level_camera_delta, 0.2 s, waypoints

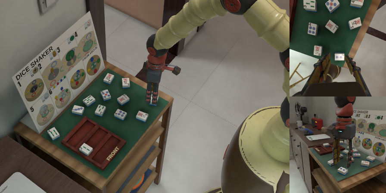R 88 1325 1030, -1 100 0, 18 1 98, 54. Camera 1396, 3 79 61, 100 -4 0

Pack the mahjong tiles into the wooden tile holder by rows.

R507507508500505499500
